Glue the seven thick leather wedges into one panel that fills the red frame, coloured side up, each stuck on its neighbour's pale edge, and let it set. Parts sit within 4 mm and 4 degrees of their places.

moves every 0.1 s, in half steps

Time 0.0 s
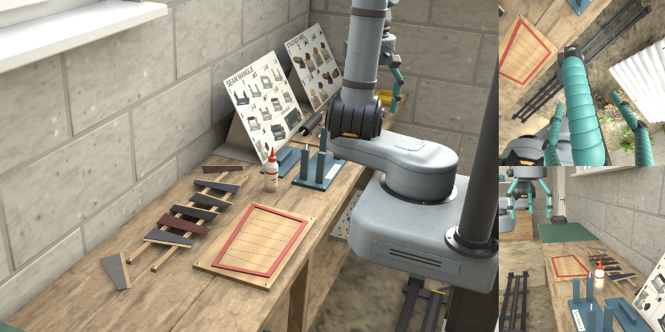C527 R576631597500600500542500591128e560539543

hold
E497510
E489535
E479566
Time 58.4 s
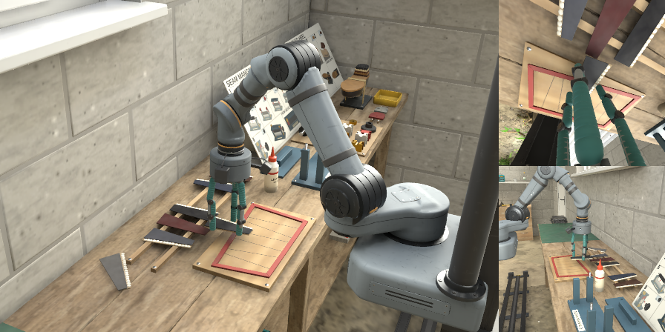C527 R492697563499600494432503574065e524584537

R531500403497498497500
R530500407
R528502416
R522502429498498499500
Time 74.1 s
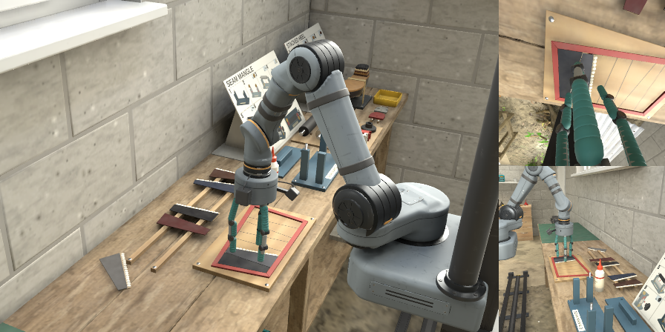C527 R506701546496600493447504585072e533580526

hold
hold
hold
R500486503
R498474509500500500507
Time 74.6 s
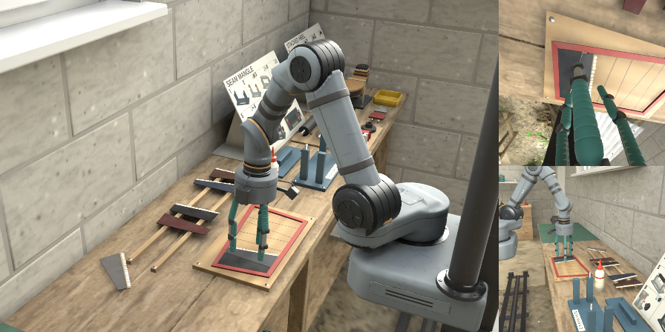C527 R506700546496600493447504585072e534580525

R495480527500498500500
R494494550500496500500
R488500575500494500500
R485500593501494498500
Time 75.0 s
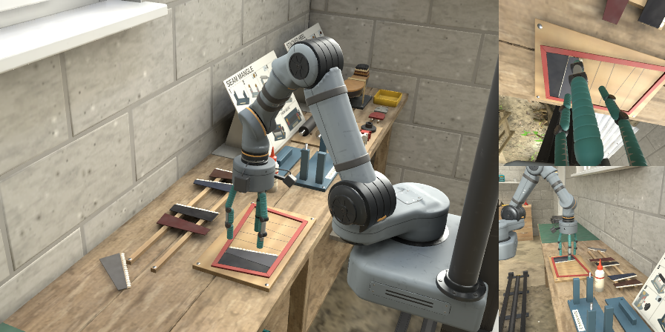C527 R504697556496600493445504583079e533580531

R484500600501494498500
R486500602502492501500
R486500604502492501500
R486500604502492501500
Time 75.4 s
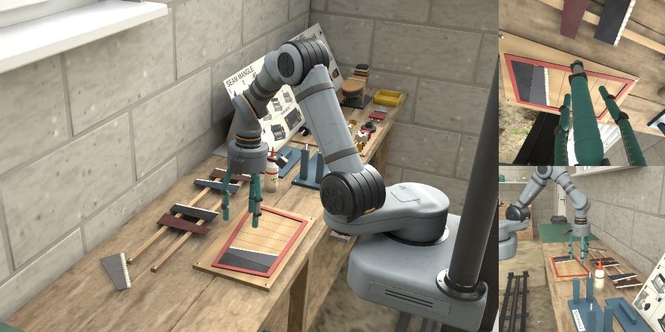C527 R501697579498600493440504580079e528585547

R485502603502494501500
R485502603503494500500
R485500603503492500500
R485500603502492501500
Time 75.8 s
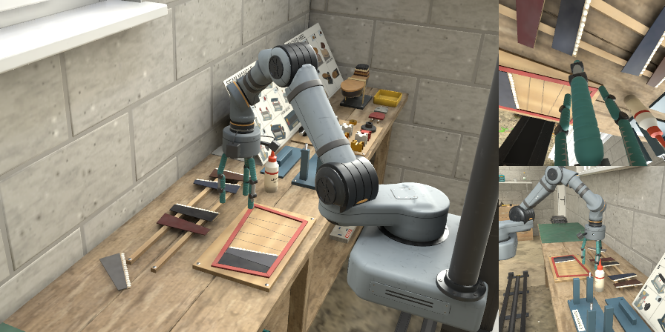C527 R498697602499600494436504576079e525592564

R485500603503494503500
R485500603503494503500e495546570
R486500602502492501500
R486500602503492500500
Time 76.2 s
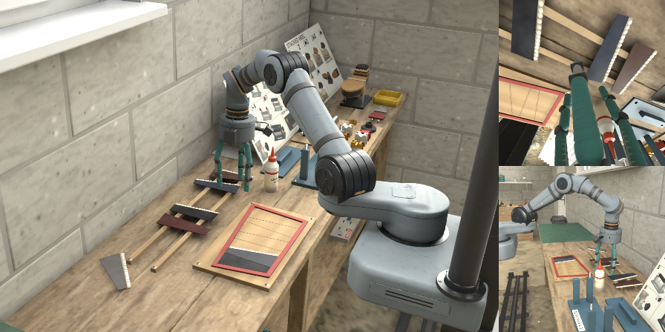C527 R494697624500600494431504573079e523602581

R485502603504494501500
R484502598503494503500
R487500579503494503500
R491502556
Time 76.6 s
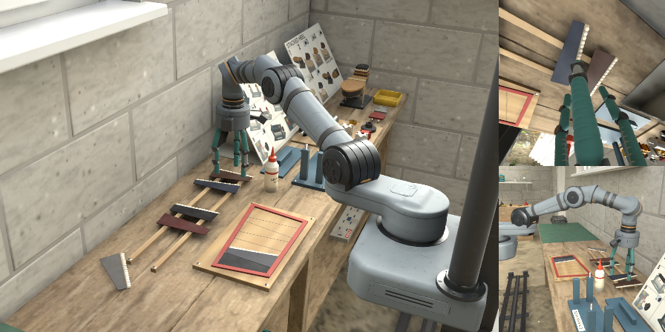C527 R492697645500600495428504569079e523616599

R494510529502498501500
R495518512
R496514505
R497506503
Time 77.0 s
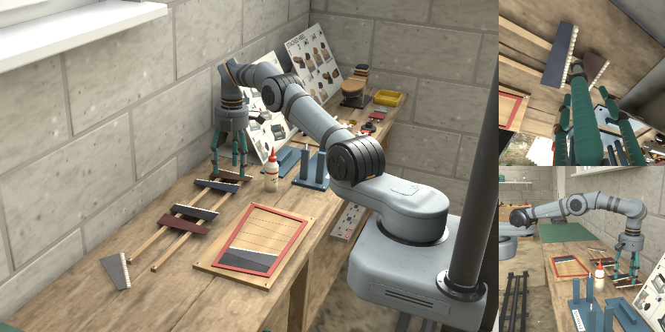C527 R491700648500600496427503568079e523622603

hold
hold
R500500500
hold
hold
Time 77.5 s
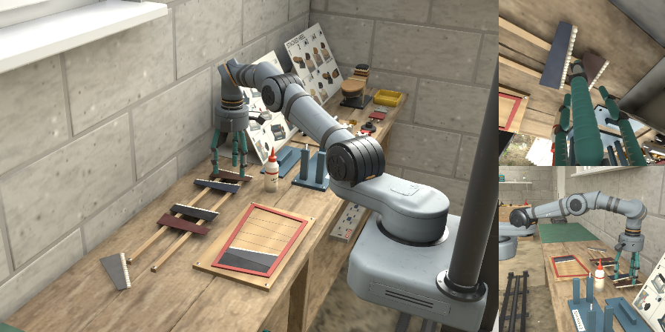C527 R491700649500600496427503569079e523622603

R500508500
R501518498
R500522497
R498520499500500503500
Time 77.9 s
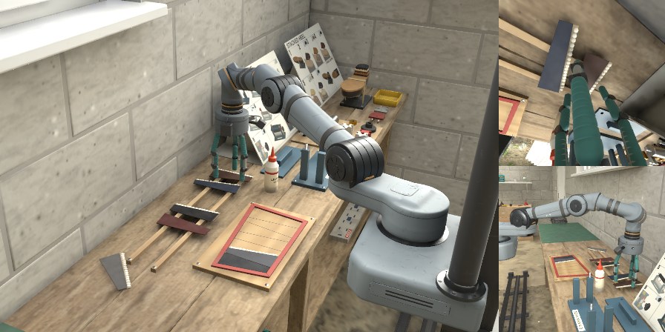C527 R491704648500600496427503568079e523623602

R500512500
hold
hold
hold
R500500500501500498484
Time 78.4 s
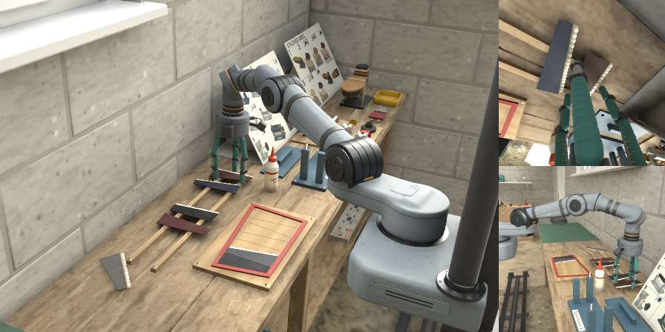C527 R491705648499600496427502569079e523622602

hold
hold
hold
hold
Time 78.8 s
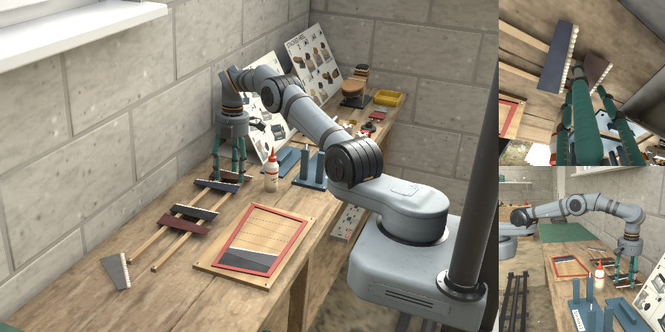C527 R491705648499600496427502568068e523622602

hold
R500502500500500500493
R500502500500500500504
hold
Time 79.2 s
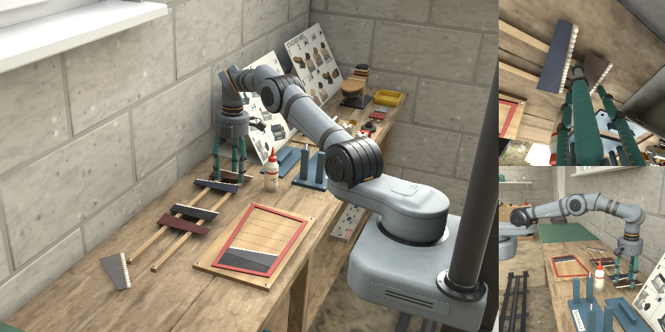C527 R491705648499600497427502569068e523622602

hold
hold
hold
R500486500
R501472498
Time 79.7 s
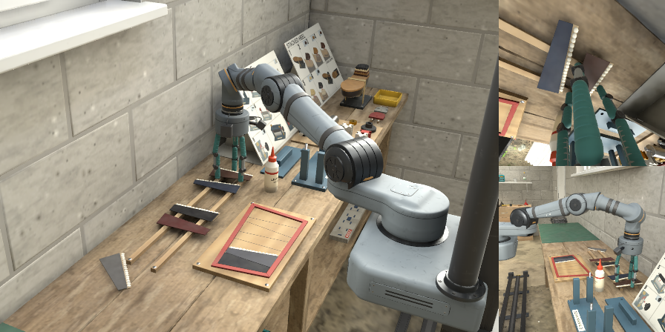C527 R491703648499600497427502569068e523622602

R502466489
R504468471
R509480444498500499500e495448448
R514492420
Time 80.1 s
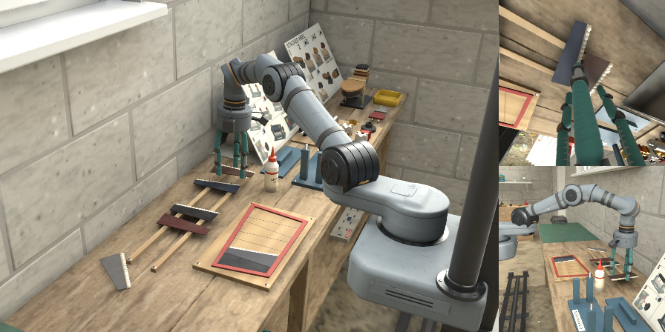C527 R492698640498600496427502569068e523613595

R516498402
R519498395497500497500
R522500392
R521500394497502497500
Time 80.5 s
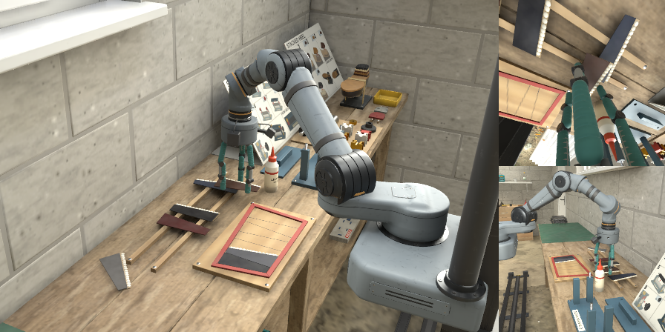C527 R497698617498600496428502569068e524599577

R519500392
R519500392
R521500394497500497500
R521500394495500496500e510474424
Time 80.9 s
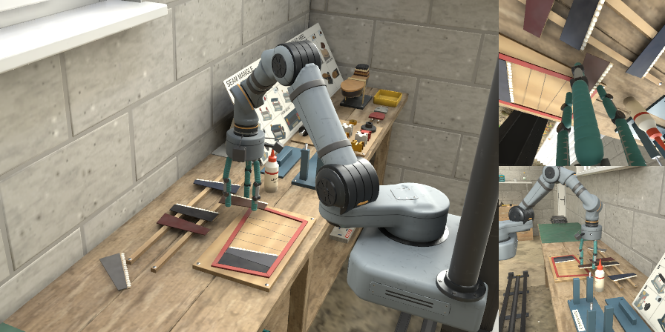C527 R501698593499600495428503570068e527589559

R520500395
R518500394
R518500394
R520500395497502497500
